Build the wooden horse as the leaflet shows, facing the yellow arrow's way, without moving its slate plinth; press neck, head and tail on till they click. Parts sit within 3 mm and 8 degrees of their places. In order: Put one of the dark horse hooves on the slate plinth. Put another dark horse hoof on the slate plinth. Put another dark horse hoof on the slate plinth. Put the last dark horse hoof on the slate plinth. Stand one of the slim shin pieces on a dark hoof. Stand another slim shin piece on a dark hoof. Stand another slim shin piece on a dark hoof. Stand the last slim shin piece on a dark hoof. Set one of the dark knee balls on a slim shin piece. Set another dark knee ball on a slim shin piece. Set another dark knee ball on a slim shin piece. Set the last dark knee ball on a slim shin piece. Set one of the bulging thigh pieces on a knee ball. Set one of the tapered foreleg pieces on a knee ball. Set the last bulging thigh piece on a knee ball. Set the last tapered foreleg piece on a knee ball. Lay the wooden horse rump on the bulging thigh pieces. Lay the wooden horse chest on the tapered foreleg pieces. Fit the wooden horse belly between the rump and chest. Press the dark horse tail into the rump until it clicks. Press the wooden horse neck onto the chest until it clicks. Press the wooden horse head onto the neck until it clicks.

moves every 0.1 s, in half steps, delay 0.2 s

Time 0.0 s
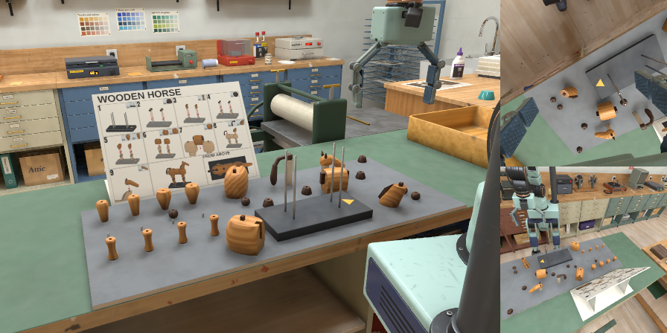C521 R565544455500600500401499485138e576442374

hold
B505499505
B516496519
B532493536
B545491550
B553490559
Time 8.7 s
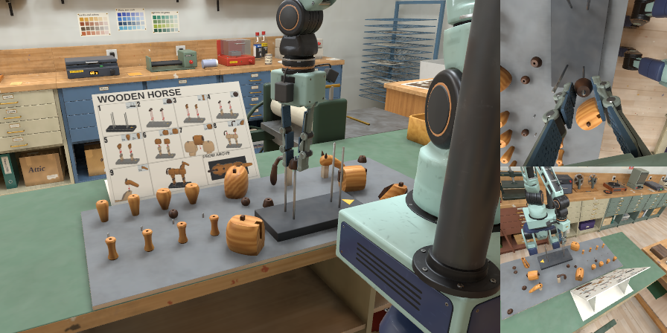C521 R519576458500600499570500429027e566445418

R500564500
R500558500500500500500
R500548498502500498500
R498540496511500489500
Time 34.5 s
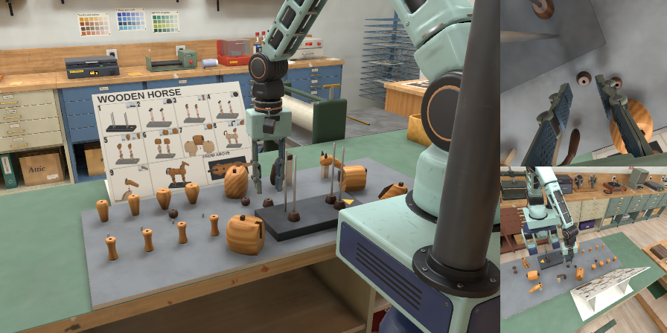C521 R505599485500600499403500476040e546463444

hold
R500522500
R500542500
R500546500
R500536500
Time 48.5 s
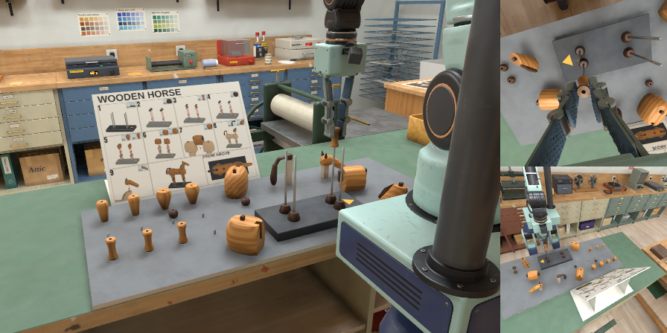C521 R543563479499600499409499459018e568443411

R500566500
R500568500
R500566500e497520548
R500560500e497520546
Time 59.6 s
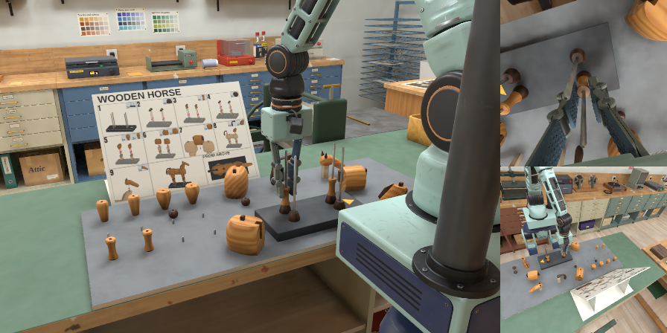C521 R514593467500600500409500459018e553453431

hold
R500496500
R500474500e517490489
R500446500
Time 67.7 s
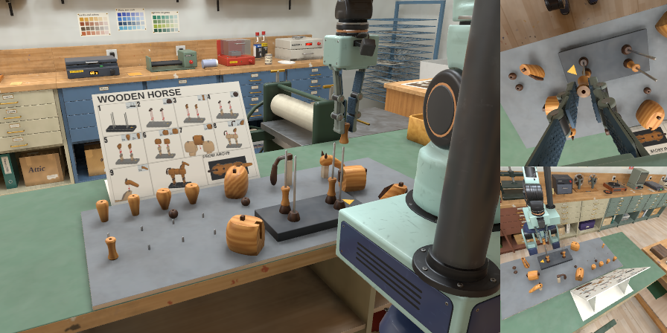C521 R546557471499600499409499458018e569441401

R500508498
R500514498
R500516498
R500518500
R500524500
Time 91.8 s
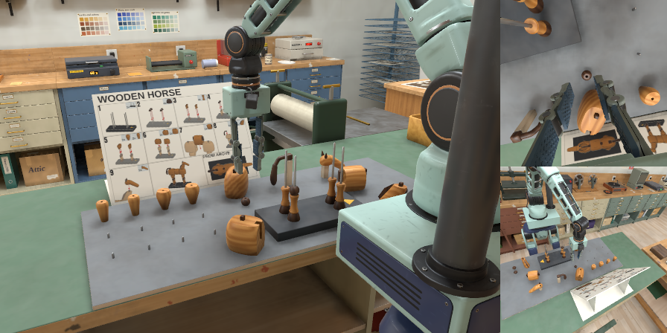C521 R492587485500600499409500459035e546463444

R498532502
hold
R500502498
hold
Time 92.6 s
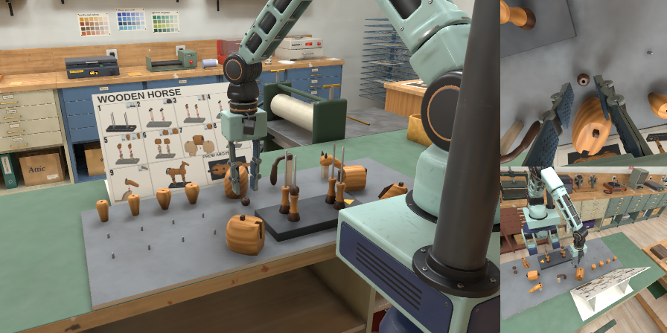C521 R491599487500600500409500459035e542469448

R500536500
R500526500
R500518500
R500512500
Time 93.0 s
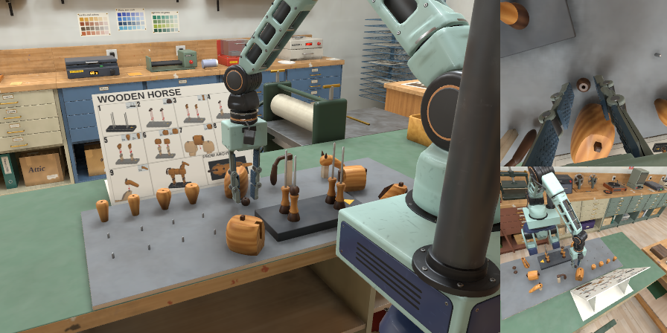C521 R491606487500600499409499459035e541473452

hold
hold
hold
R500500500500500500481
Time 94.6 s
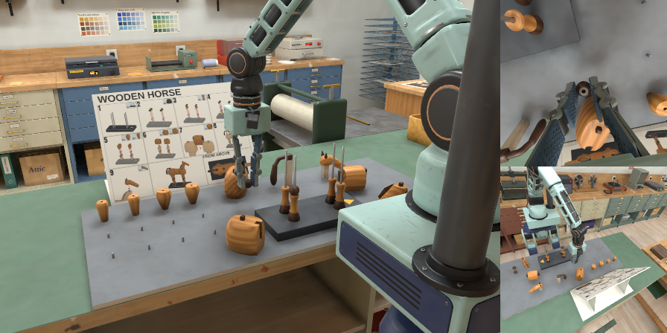C521 R494593485499600499409499459021e545466447

R541414463
R545418461
R549418458
R549428456
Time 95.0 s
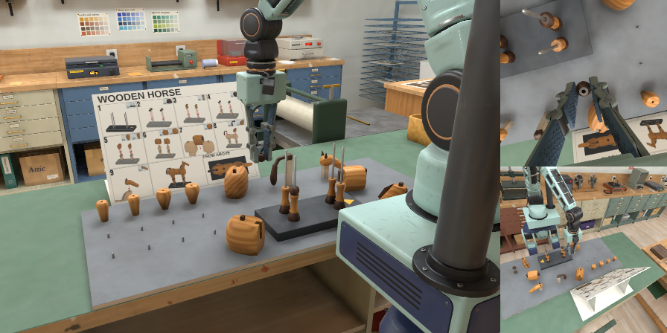C521 R502574477499600500409499459021e555453433

R549446458
R540476467
R521508480
R508522493
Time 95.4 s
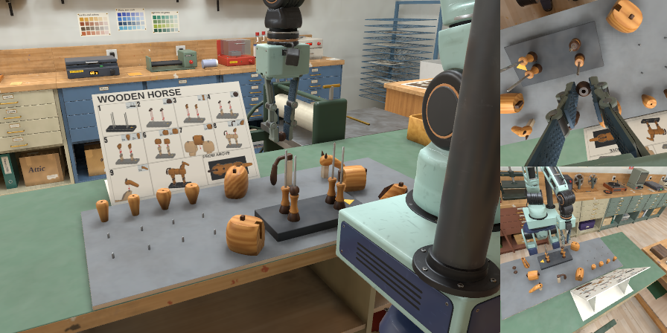C521 R514560468499600499409499458021e564443413

R502514498
hold
hold
R498506500502500502500
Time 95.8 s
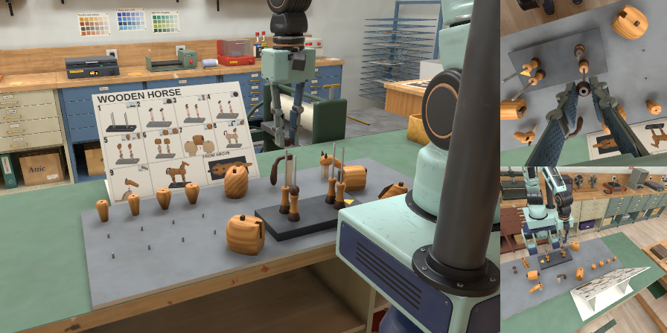C521 R515563467500600499409499459021e564444413

R498512500504500502500
R500514500504500502500
R500516500
R500524500
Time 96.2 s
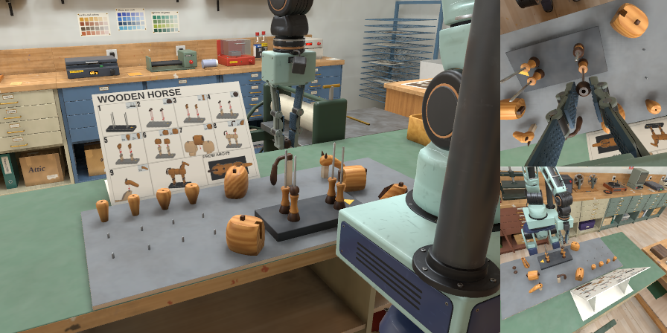C521 R514564467499600501409499459021e564444413

R500534500
R500550500
R500562500
R500566500
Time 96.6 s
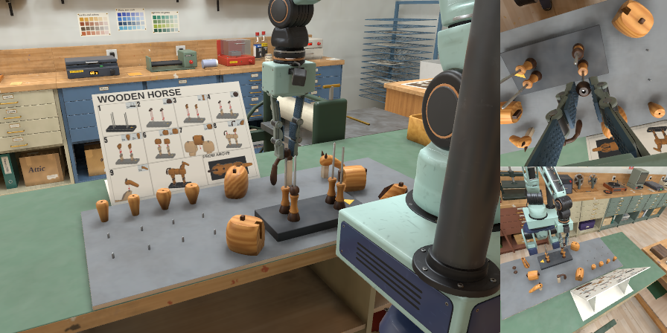C521 R514570467499600501409499459021e563444416

R500560498e489520543
R500544500
R500530500
R500518500
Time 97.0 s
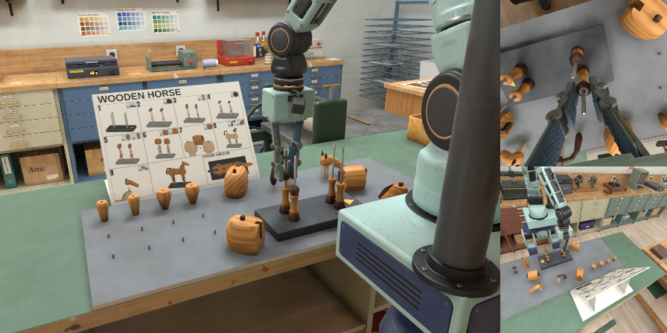C521 R514584467499600501409499459021e560448425

R500512500
hold
hold
hold
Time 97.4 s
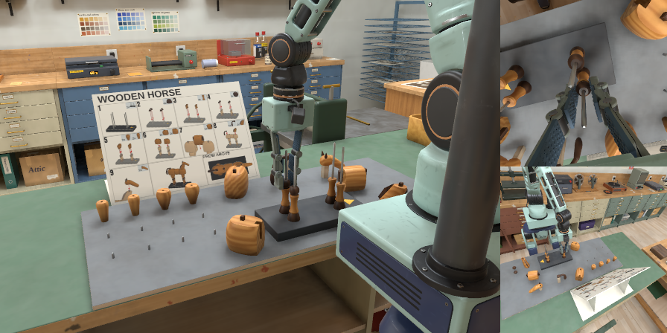C521 R514588467499600501409499459021e558450429

R500500500500500500514
hold
hold
hold
R500486500
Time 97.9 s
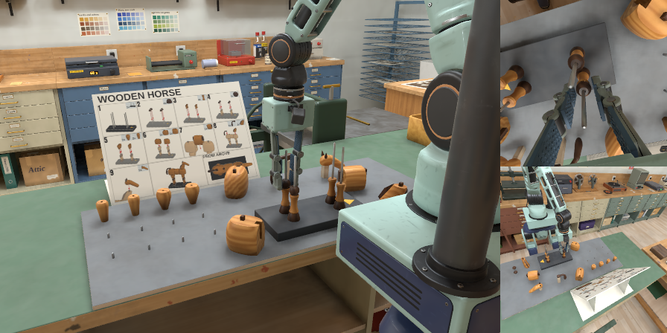C521 R514588467499600501409499459034e558450429

R500460500
R500432500
R500412500
R508404503
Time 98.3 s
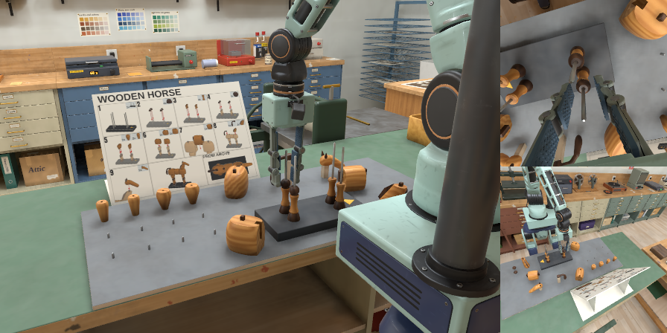C521 R514582467498600501409499459035e561447423

R523404508
R543422519
R570448529
R587474538498500498500
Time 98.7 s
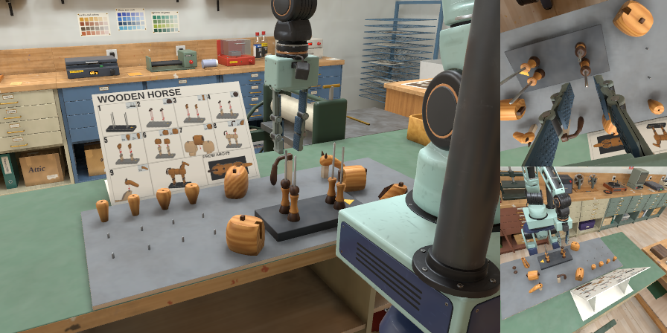C521 R517561468498600502409499458035e566442409

R593492541
R595508541
R597516541
R595522537
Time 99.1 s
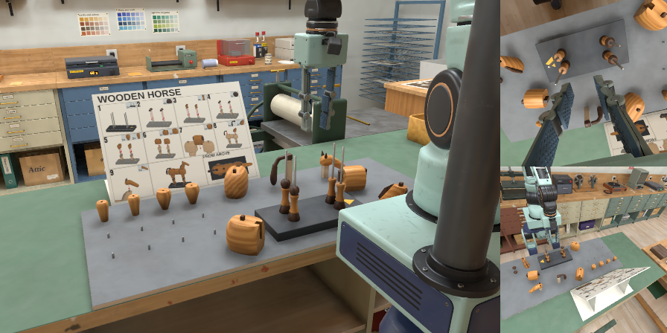C521 R536556476498600501409499458035e569442407

R593526537
R593530539500502498500
R589534540
R591540538500500498500
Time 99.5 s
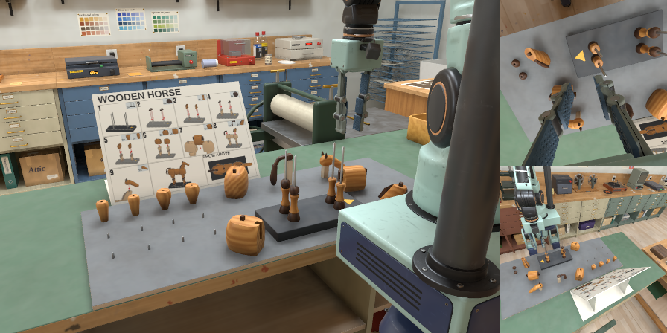C521 R554561484498600500409498458035e572443412

R587542536
R583548534e538522551
R581558534
R570566531
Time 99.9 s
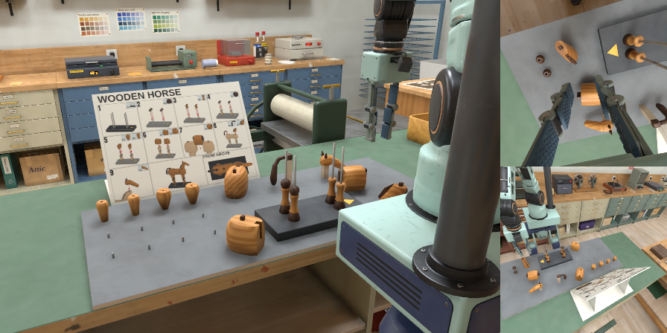C521 R573569492498600499409498459035e578446422

R564576525500500498500
R550580520
R533578516
R519566509
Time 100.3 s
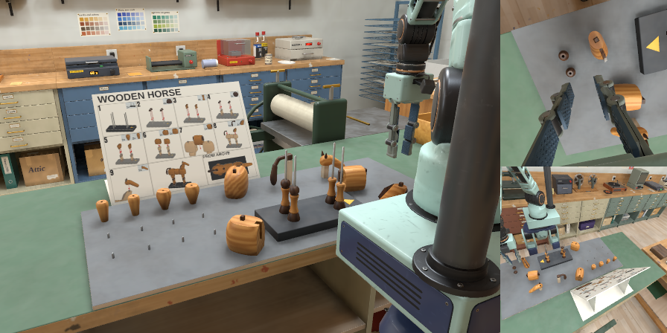C521 R589583499498600499409498459035e586453435

R508550503
R502530502
R500512500
hold
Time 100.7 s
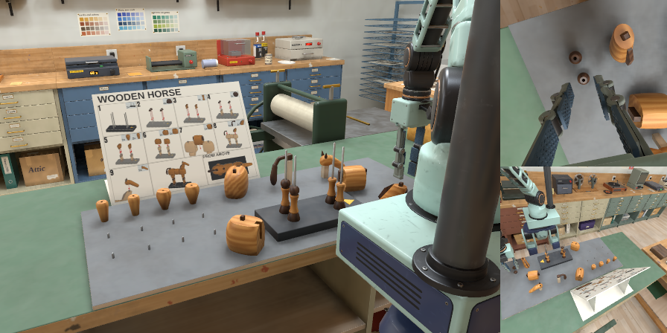C521 R594598501499600499409498459035e591461445

hold
hold
R498518500
R498536500
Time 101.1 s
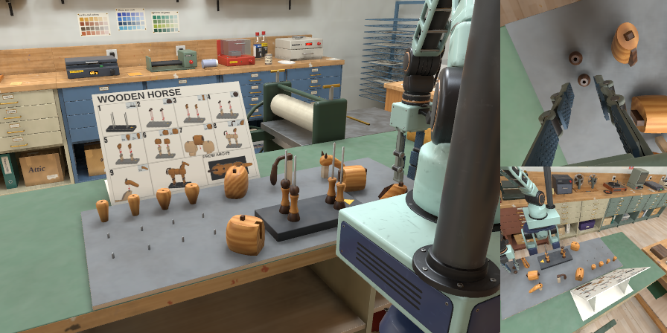C521 R594599501499600499409499459035e591462445

R500540500
R500532500
R500522500
R500514500
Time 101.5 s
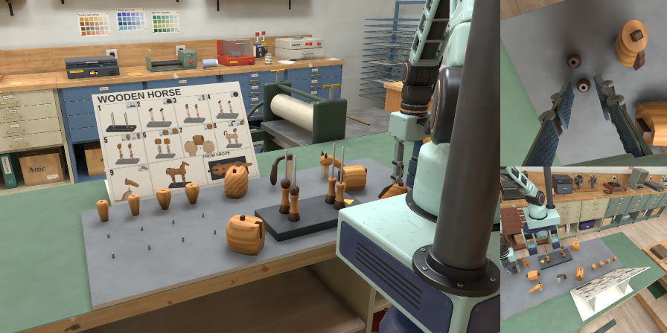C521 R594606501499600499409499459035e591465449

R502506500
R500502500
hold
hold
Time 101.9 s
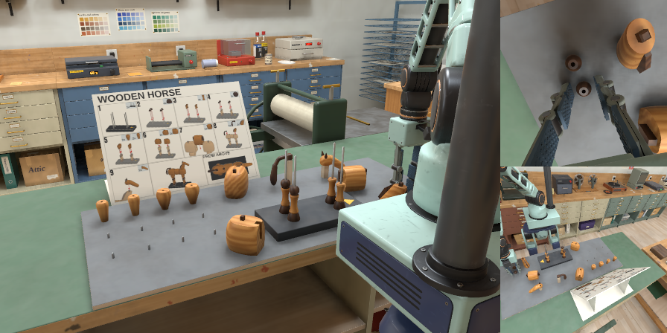C521 R594609501499600499409499459035e592467451

R500500500500500500481
hold
hold
hold
hold
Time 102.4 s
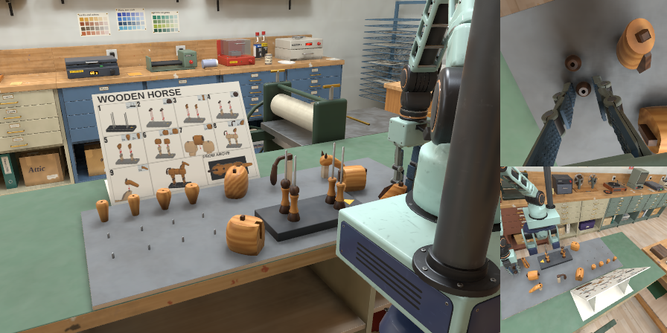C521 R594609501499600499409499459024e591467451

hold
R500496500500500500492
R494474498
R483448493
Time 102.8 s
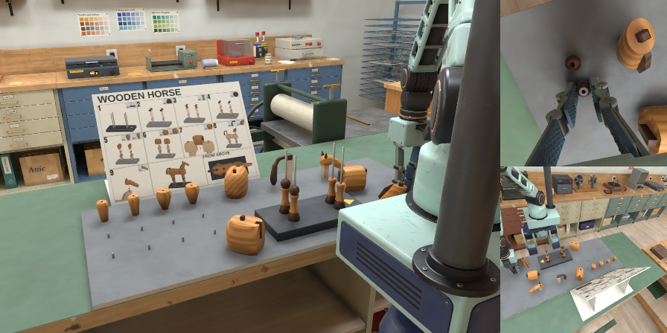C521 R594609501499600499409499459021e591467451

R461430483
R440424474
R428424469
R423426467
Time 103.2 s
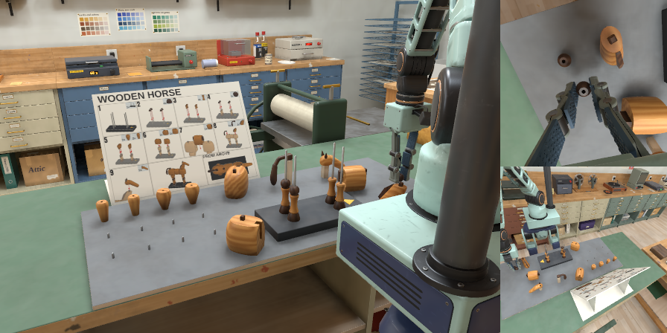C521 R586595498499600500409499459021e586457441

R425430467
R423428467
R423428467
R426428469
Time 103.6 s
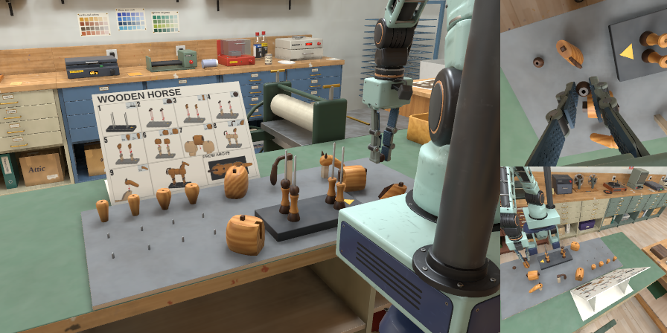C521 R570579490500600500409500459021e577448427

R422428470
R423434467
R426452469
R434474473
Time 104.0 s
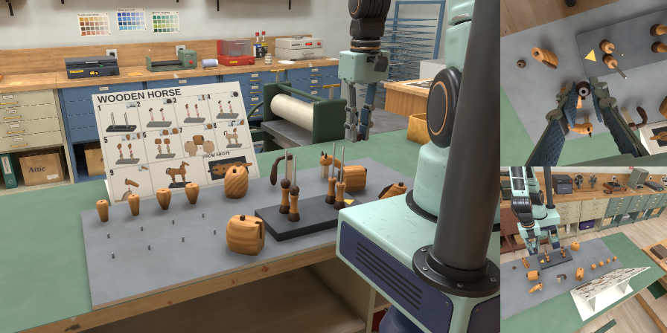C521 R555565484500600500409500459021e572444416

R457502483
R479522491
R494520498
hold
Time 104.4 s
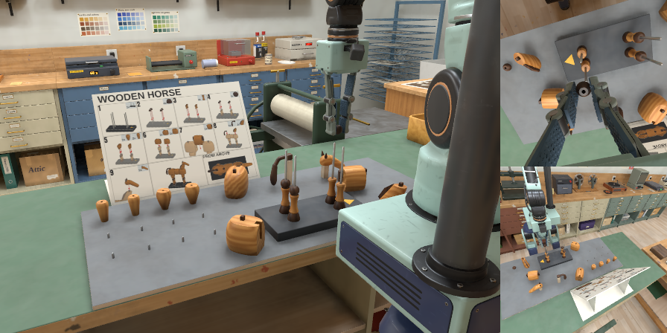C521 R543561479500600499409500459021e569442410

R500500500
hold
hold
R498506500
R498512500
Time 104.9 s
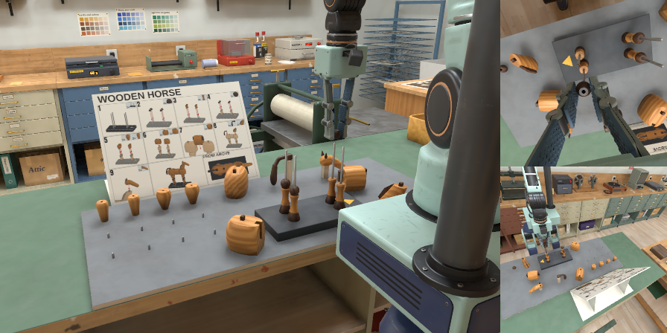C521 R543563479499600499409499459021e569443412

R498516500
R500516500
R500524500
R500534500
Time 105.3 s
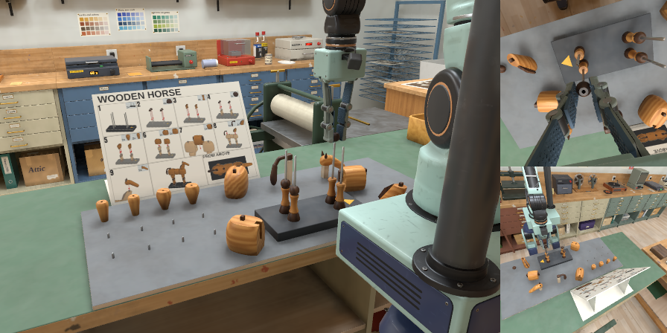C521 R543565479499600499409499459021e569443413

R500550500
R500562500
R500564500
R500560500e501518544
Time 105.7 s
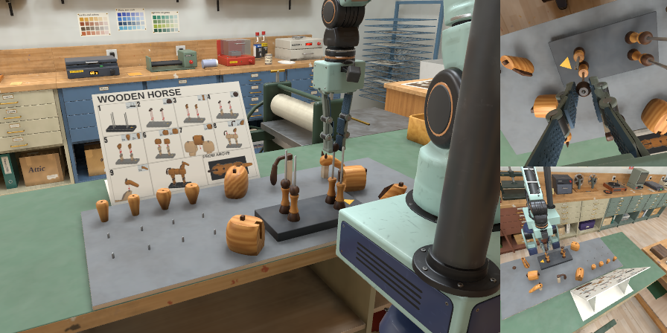C521 R543572479499600499409499459021e569445418

R500546500
R500530500
R500518498
R500510500
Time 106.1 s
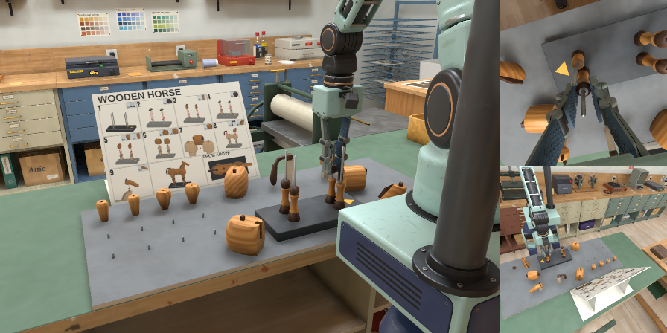C521 R543585479499600499409499459021e568449428

R500504500
hold
R500500500
hold
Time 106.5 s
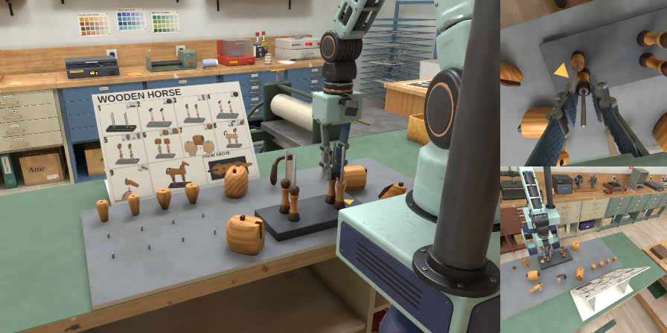C521 R543588479499600499409499459021e568449430

R500500500500500500514
hold
hold
hold
R500496500
